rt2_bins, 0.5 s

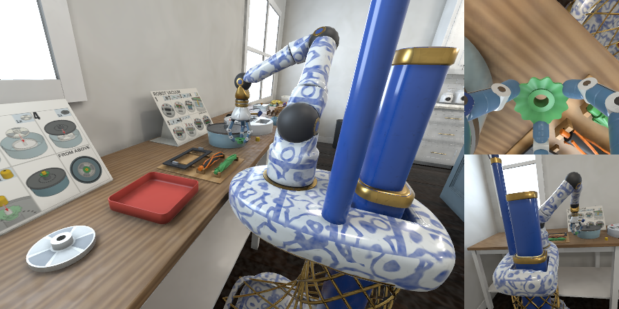R 330 -283 80, 0 0 -100, -15 99 0, 47, tips 0 -33 146, 28 16 146, -26 14 146. Base. Camera 11 597 360, 35 -86 -36, -92 -39 4

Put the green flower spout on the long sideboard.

0 126 130 87 128 128 128 197 128 128 128 128 128 128 128 128 128 128 128 128
